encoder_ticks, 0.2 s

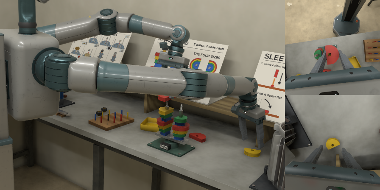R joints 88 40 -101 51 -90 63 19, 832 -469 60, 29 -3 -96, 11 99 0, 81. L joints 107 -12 -106 56 131 -87 77, 575 -190 228, -29 -7 -96, -26 97 0, 53. Torso joints 674. Base. Camera -483 -1404 707, 58 76 -29, 80 -60 5
3047,2500,904,2628,1029,2766,2263,81,3264,1913,842,2680,3543,1053,2930,53,674,0,0,2048

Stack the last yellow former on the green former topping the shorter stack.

3017,2489,905,2609,1027,2741,2263,81,3254,1912,838,2685,3536,1063,2932,43,674,0,0,2048
